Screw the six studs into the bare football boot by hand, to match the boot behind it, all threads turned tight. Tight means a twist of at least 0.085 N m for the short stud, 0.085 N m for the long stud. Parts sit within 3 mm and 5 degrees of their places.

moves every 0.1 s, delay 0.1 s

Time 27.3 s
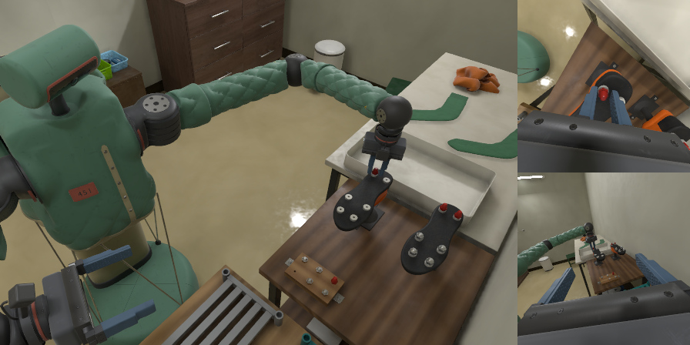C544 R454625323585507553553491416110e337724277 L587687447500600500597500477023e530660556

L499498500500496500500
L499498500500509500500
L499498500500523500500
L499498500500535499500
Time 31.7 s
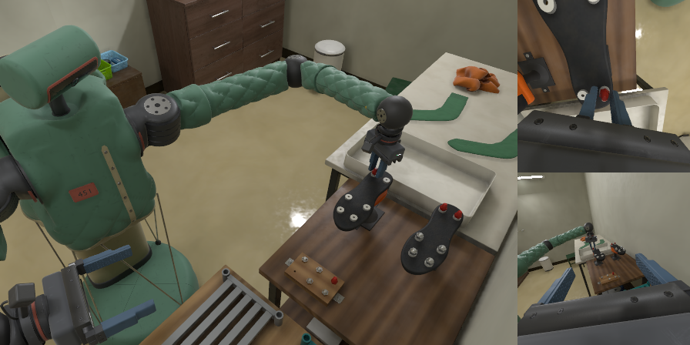C544 R454625323585507553553491416110e337724276 L588687447500600500456500590024e530661556

L499498500500443500500
L498498500500444500500
L498498500500444500500
L499498501500443500500
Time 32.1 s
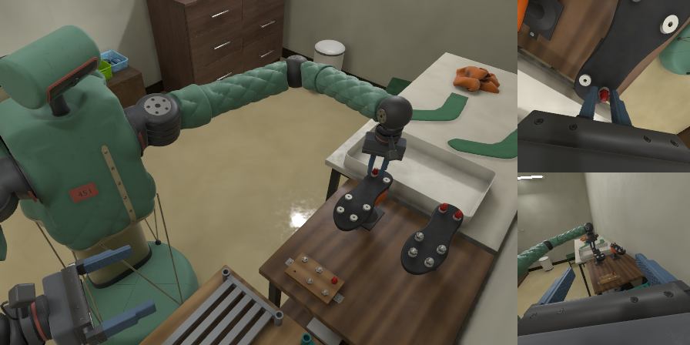C544 R454625323585507553553491416110e337724276 L587687447500600500402500520024e530661556

L499498500500443500500
L499498500500443500500
L498498500500444500500
L498498500500443500500e504500496
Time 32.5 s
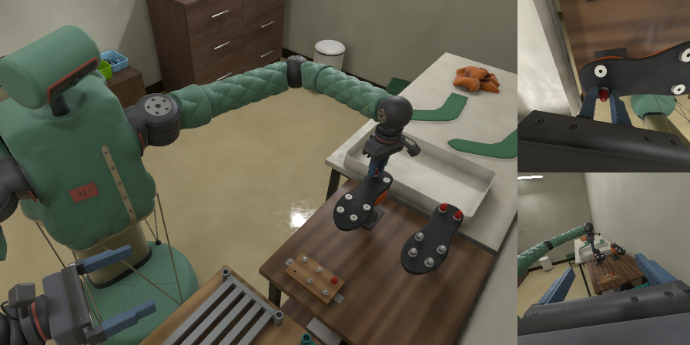C544 R454625323585507553553491416110e337724276 L588687447500600500418500443024e531662555

L498498500500442500500
L499498500500443500500
L499498501500445500500
L499498500500444500500
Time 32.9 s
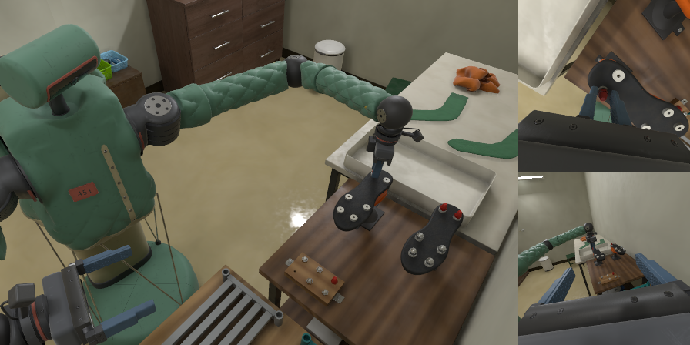C544 R454625323585507553553491416110e337723277 L587687447500600500485500401024e530661556

L499498500500442500500
L498498500500443500500
L498498500500443500500
L499498500500444500500
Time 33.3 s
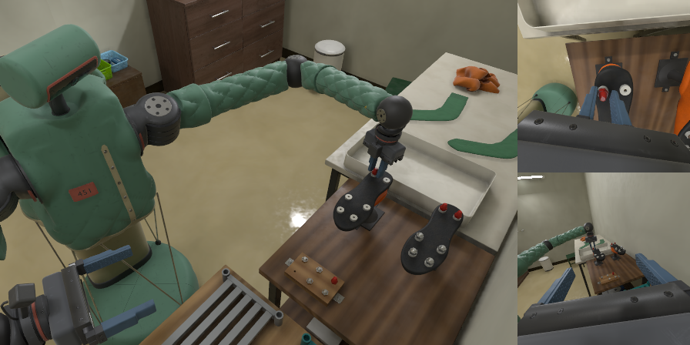C544 R454625323585507553553491416110e337723276 L587687447500600500562500422024e530661556

L499498500500451500500
L499498500500458500483
L498498500500470500500
L498498500500482500500
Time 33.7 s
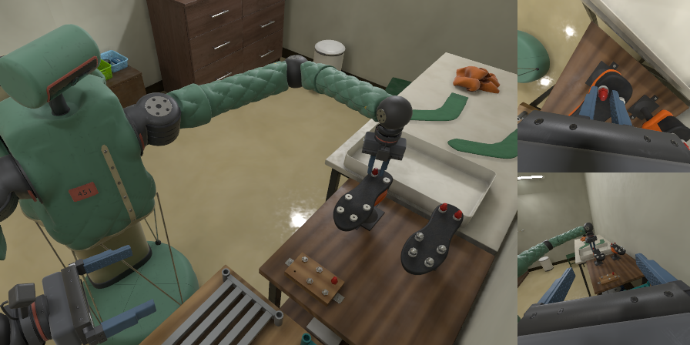C544 R454625323585507553553491416110e337723276 L588687447500600500597500477022e530661556

L499498500500497500500
Re503501500 L499498500500509500500e503499496
L499498500500523500500
L499498500500536499500
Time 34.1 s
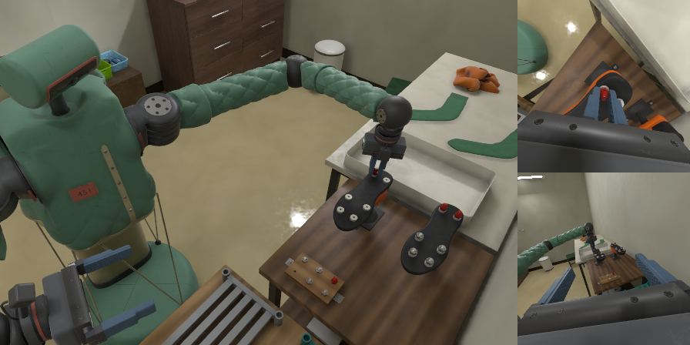C544 R454625323585507553553491416110e337723276 L587687447500600500598500479015e530661556

L499498500500547499500
L500498500500553499500
L500498500500556500500
L500498500500558500500
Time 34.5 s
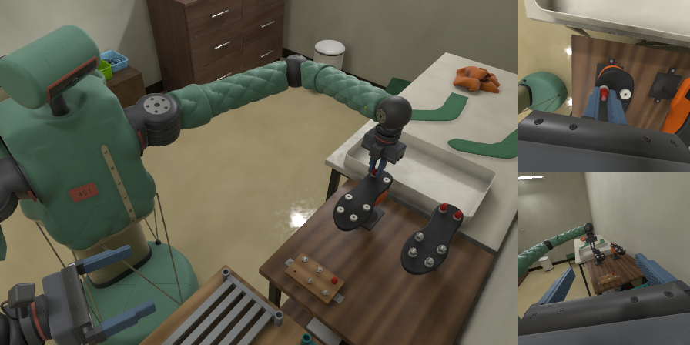C544 R454625323585507553553491416110e337723276 L587687447500600500562500422015e530661556

L500498500500557499500
L500498500499556499500
L500498500499556499500
L500498499500558499500
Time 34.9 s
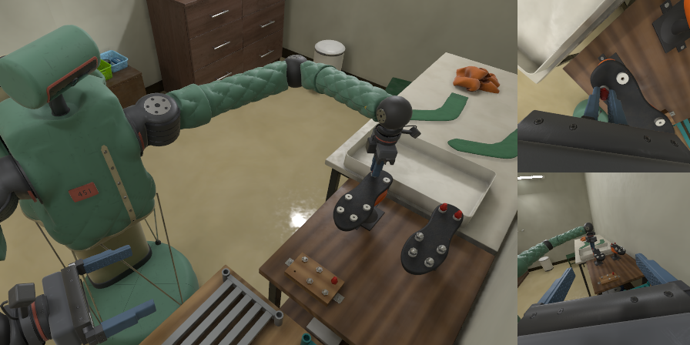C544 R454625323585507553553491416110e337723276 L587687447499600500487500401015e530661556

L500498499500558499500
L500498499499558499500
L500498499499557499500
L500498499499557500500
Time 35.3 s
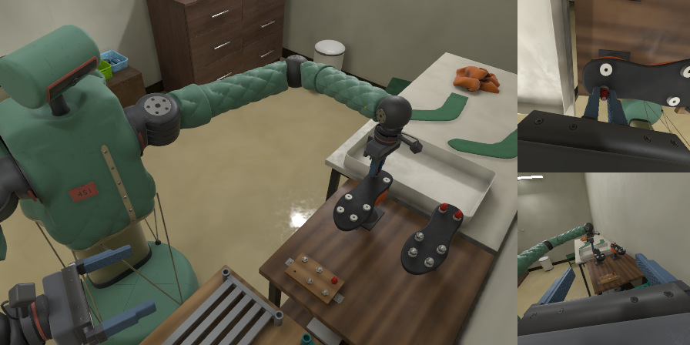C544 R454625323585507553553491416110e337723276 L587687447500600500419500442015e530661556

L500498499500558500500
L499498498499558499500e503499496
L499498498499558499500
L499498498499557500500
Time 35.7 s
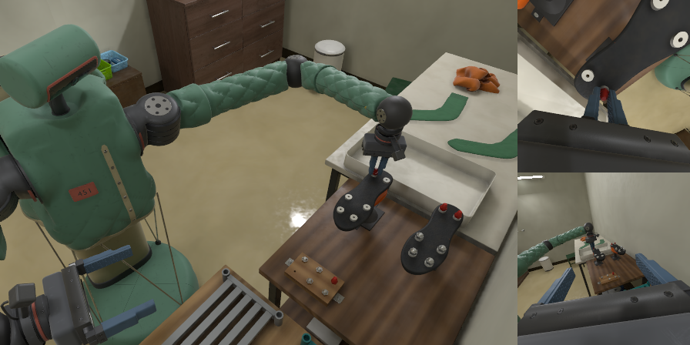C544 R454625323585507553553491416110e337723276 L587687447500600500402500520015e530661556

L499498498500557500500
L499498498500558500500
L499498498499558500500
L498498499499556500500
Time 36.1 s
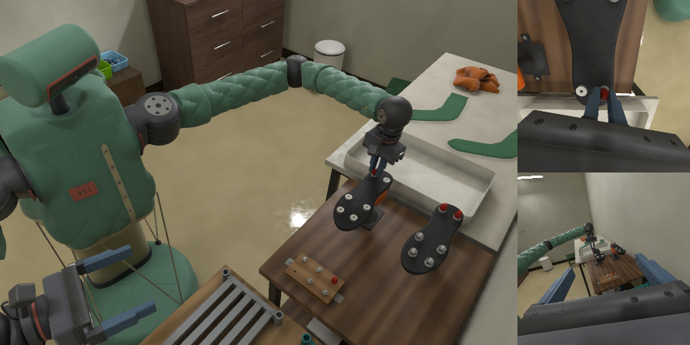C544 R454625323585507553553491416110e336723277 L588687447500600501447499585015e531661555

L498498499499557500500
L498498499500556500500
L498498499500550500500
L498498499499543500500
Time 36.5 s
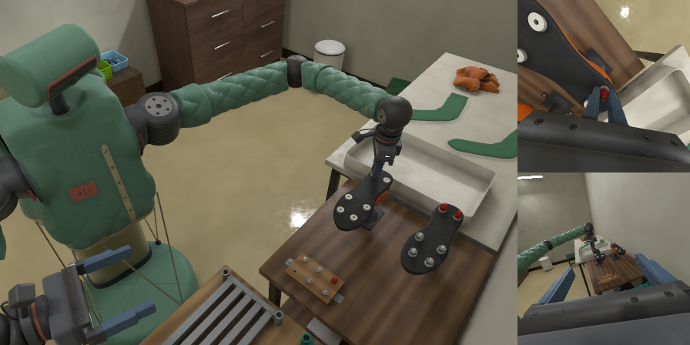C544 R454625323585507553553491416110e336723277 L588687447500600501523499597015e531661555

L498498499499531500500
L498498500500519500500
L498498500500509500500
hold
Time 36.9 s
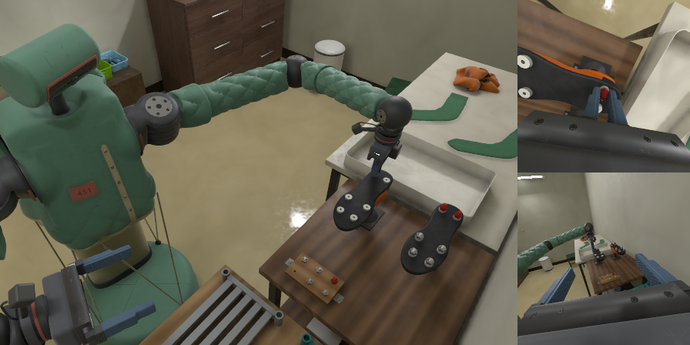C544 R454625323585507553553491416110e336723277 L588687447500600500559500581015e530661556

hold
L498498500500495500510
L498498500500488500509
L498498500500476500500
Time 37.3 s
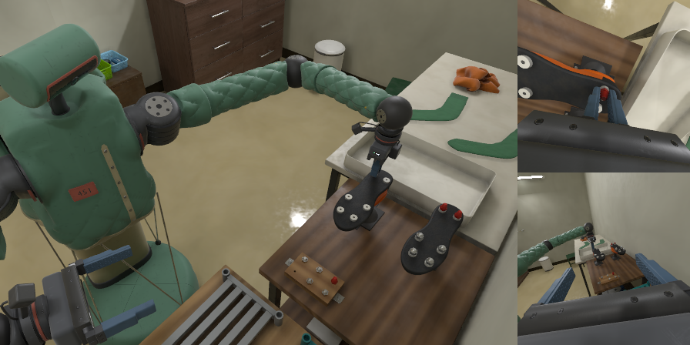C544 R454625323585507553553491416110e336723277 L588687447500600500555500583015e530661556

L499498500500465500500
L499498500500454500500
L499498500500448500500
L498498500500445500500
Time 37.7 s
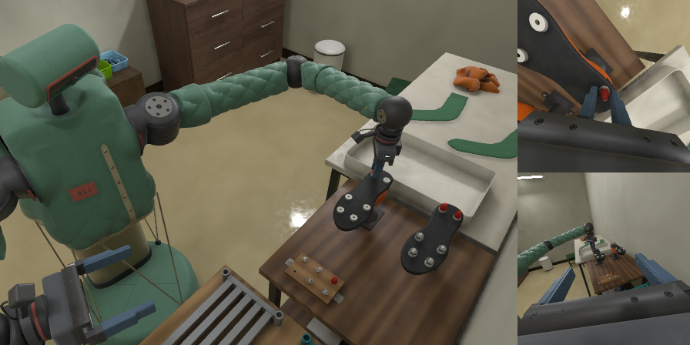C544 R454625323585507553553491416110e336723277 L588687447500600500505500600024e531661555

L498498500499443500500
L499498500499443500500
L499498501500443500500
L499498500500444500500
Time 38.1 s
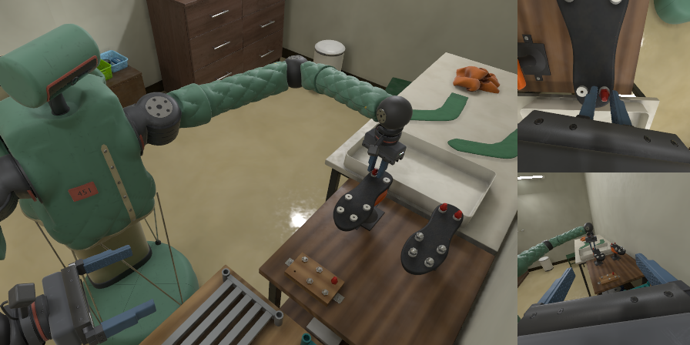C544 R454625323585507553553491416110e337723277 L588687447500600500431500572024e530662556

L499498500500443500500
L498498500500443500500
L498498500500443500500
L499498500500444500500
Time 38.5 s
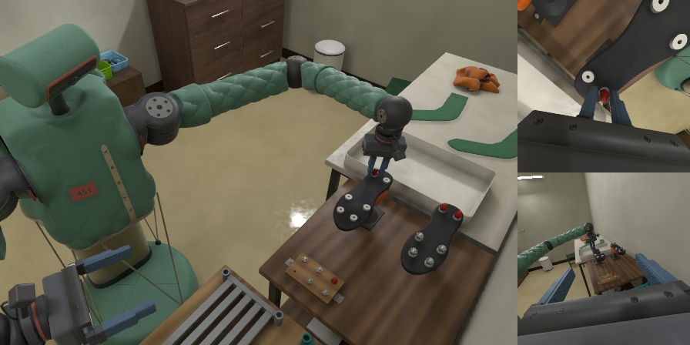C544 R454625323585507553553491416110e337723277 L587687447500600500400500499024e530662555

L499498500500444500500
L499498500500444500500
L498498500500444500500
L498498501500444500500e504501496
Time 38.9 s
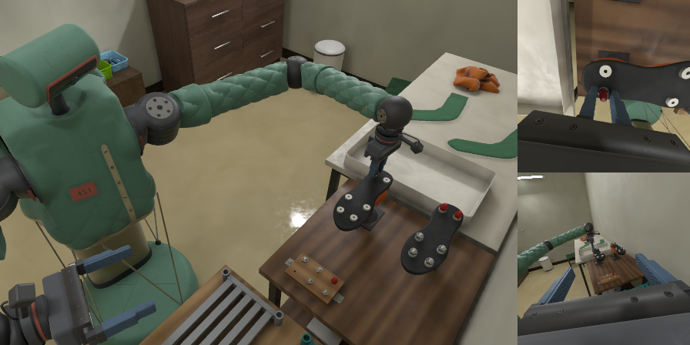C544 R454625323585507553553491416110e337723277 L588687447500600500425500434024e531662555

L498498501500443500500
L499498500500444500500
L499498500500443500500
L499498500500444500500
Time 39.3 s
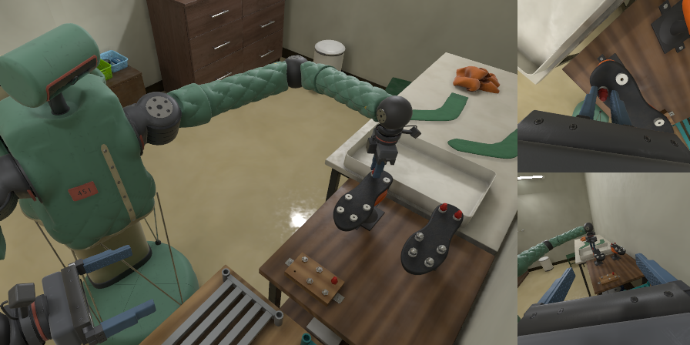C544 R454625323585507553553491416110e336723277 L587687447500600500505500400024e530662556

L498498500500443500500
L498498500500445500500
L499498500500445500500
L499498500500451500500
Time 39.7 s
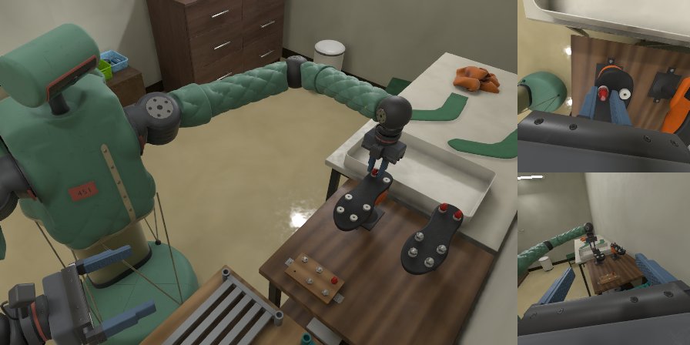C544 R454625323585507553553491416110e336723277 L587687447500600500577500436024e530662556

L499498500500459500483
L498498500500470500500
L498498500500482500500e503500496
L499498500500496500500
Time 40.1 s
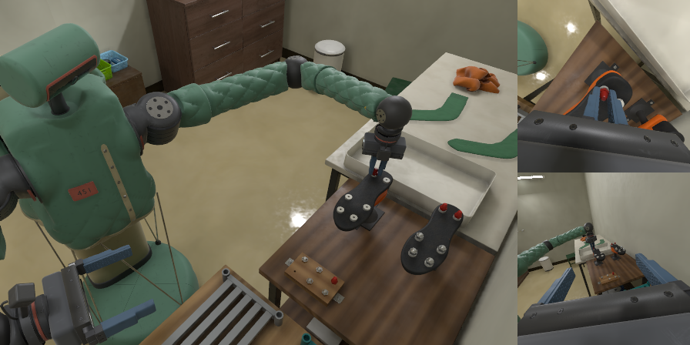C544 R454625323585507553553491416110e336723277 L587687447500600500599500484015e530662556

L499498500500509500500
L499498500500524500500
L499498500500536499500
L499498500500546499500
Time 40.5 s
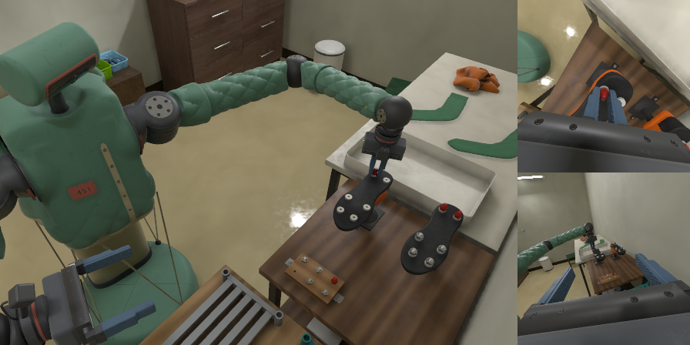C544 R454625323585507553553491416110e336723277 L587687447500600500594500465015e530661556

L499498500500552500500
L500498500500558500500
L500498500500558499500
L500498500499558499500
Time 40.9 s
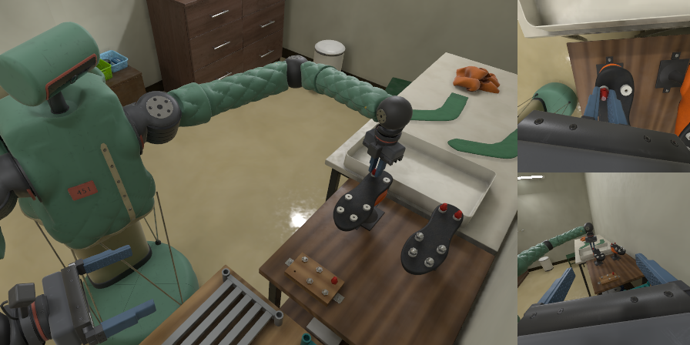C544 R454625323585507553553491416110e336723277 L587687447499600500544501410015e531661555

L500498500499557499500
L500498499500557499500
L500498499500558499500
L500498499500559499500
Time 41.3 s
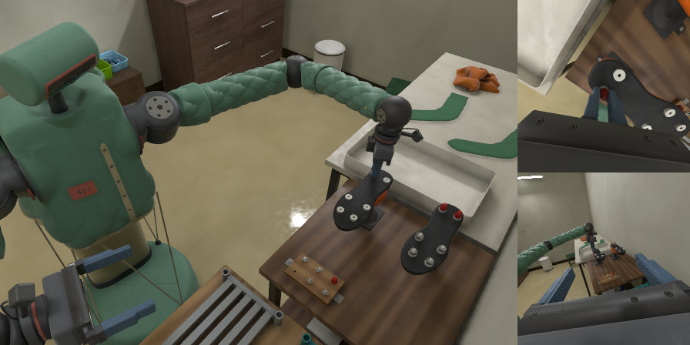C544 R454625323585507553553491416110e336723277 L587687447500600501465501406015e530662556

L500498499499558500500
L500498499499558500500
L500498499499557499500
L499498499499559499500
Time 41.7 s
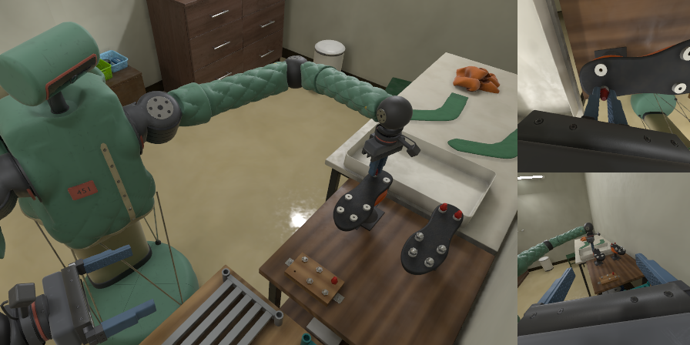C544 R454625323585507553553491416110e336723277 L587687447499600500413500451015e531662555

L499498499499559499500
Re502501500 L499498499500558499500e503500496
L499498499500559500500
L499498498500559500500
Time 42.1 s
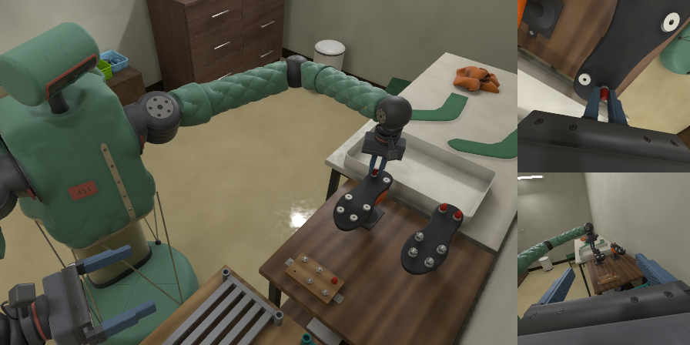C544 R454625323585507553553491416110e336723277 L587687447500600501408500540015e530661556

L499498499499557500500
L499498499499552500500
L499498499500544500500
L499498499500531499500
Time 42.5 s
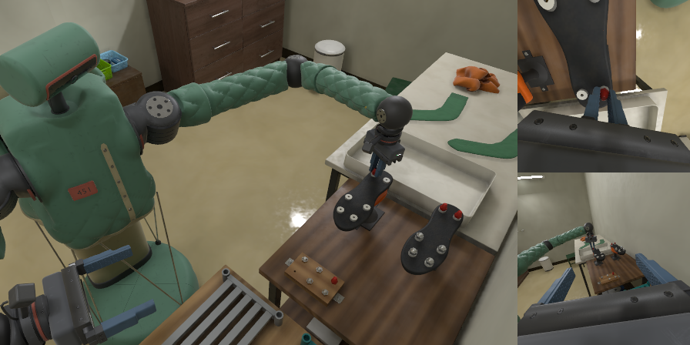C544 R454625323585507553553491416110e336723277 L588687447500600500454500589015e530661556

L499498499499520499500
L499498499499511500500
L498498499500505500500
hold
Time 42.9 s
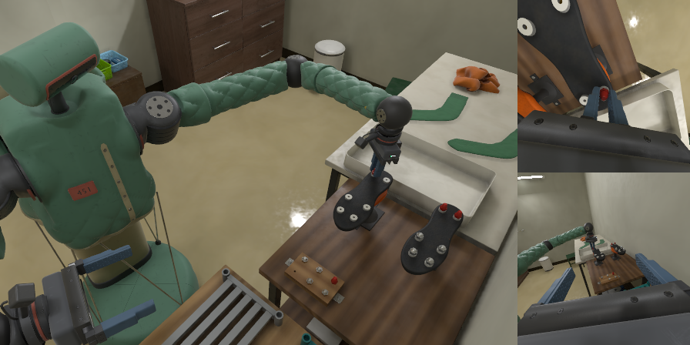C544 R454625323585507553553491416110e336723277 L588687447500600500484500599016e530661556

hold
L499497499500501500511
L499496499
L499492499
L498488499
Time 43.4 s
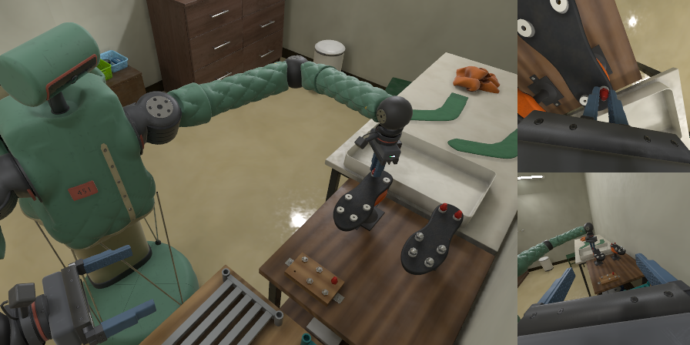C544 R454625323585507553553491416110e336723277 L588687447500600501485499599016e531662555

L497482498
L495477494500499500500
Re503501500 L488476480500496500500e515506477
L480480465500494500500
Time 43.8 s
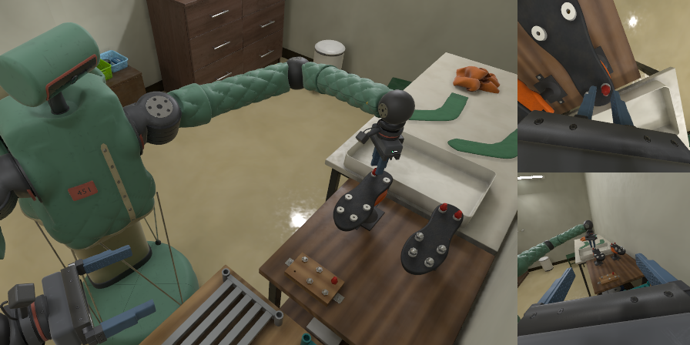C544 R454625323585507553553491416110e336723277 L587681445500600500485500599027e532662553

L474484452500492499500
L471490445500489500500
L470494444500488500500
L469496443500487500500e522511447
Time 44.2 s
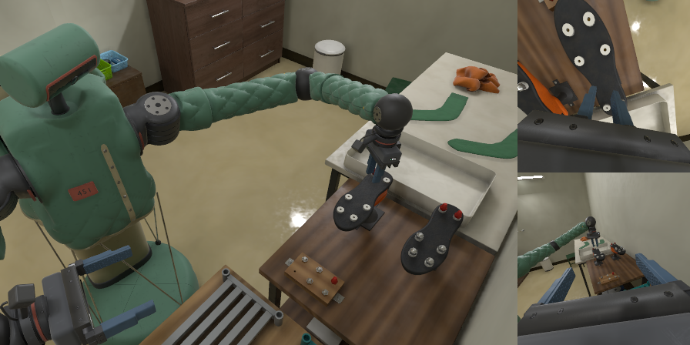C544 R454625322585507553553491416110e336723276 L578675427500600500474500596027e541666538

L468497443499487500500
L469498443499488500500
L470501444500488500500e515496448
L470507444500488500500e512478457
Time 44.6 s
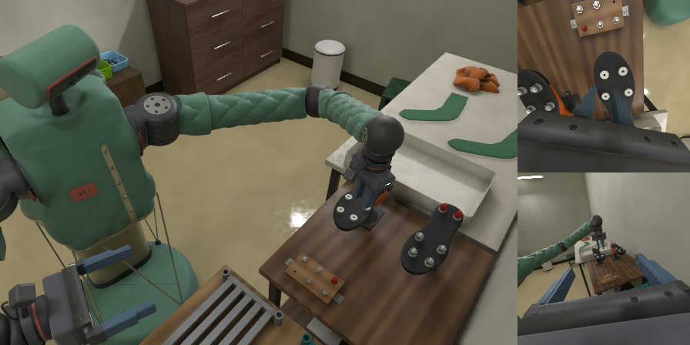C544 R454625323585507553553491416110e336723276 L568674406500600500458500591027e549670517

L472516449499488500500e509471464
L475528455499488500500e507484467
L481543465499487500500
L487554476499488500500
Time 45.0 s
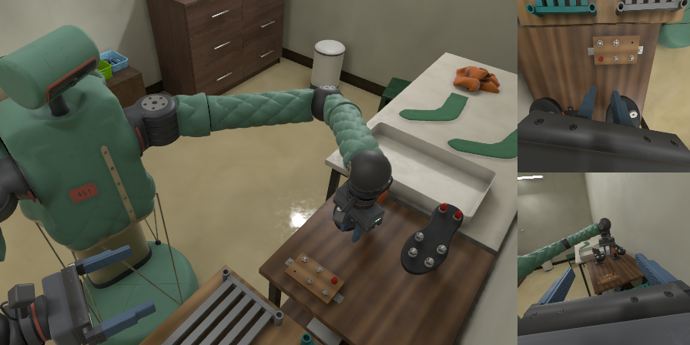C544 R454625323585507553553491416110e337723276 L556679384500600500443500582027e553661503

L493557489500491500500
L496554496500494500500
L499542500499497500500
L499531501
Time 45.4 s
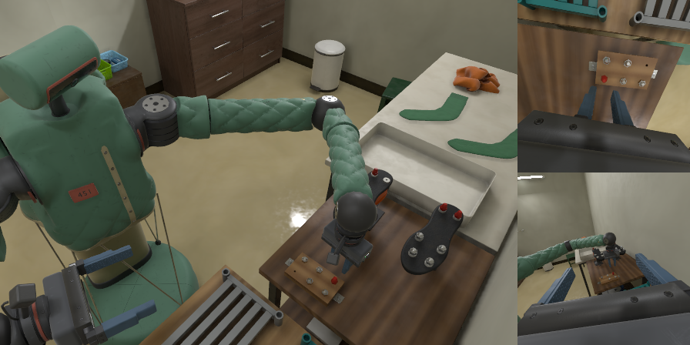C544 R454625323585507553553491416110e337723276 L552701375500600501432500573027e553668499

L499518501
L499510500
L499504500
L499502500
